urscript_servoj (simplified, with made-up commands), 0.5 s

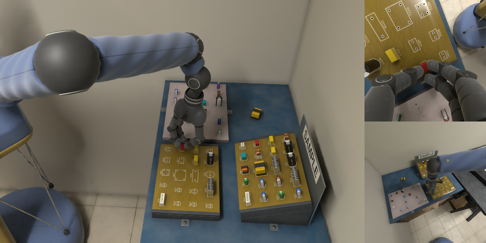R joints 5 122 -20 115 -68 30 11, 451 -685 48, -12 9 -99, -17 98 11, 3, tips 0 -15 177, 15 13 178, -15 9 177. Torso joints 548. Base. Camera -195 -1270 928, 55 50 -67, 68 -73 0
servoj([0.0857, 2.1339, -0.3457, 2.0086, -1.1918, 0.5274, 0.1994])
rq_move(250)
set_thumb([0.000, -0.015, 0.177])
set_index([0.015, 0.013, 0.178])
set_middle([-0.015, 0.009, 0.177])
set_torso([0.548])
set_base([0.000, 0.000, 0.0000])

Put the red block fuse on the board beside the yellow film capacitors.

servoj([0.0842, 2.1325, -0.3437, 2.0101, -1.1914, 0.5258, 0.2020])
rq_move(255)
set_thumb([0.000, -0.012, 0.176])
set_index([0.015, 0.011, 0.177])
set_middle([-0.015, 0.010, 0.178])
set_base([0.000, 0.000, 0.0005])
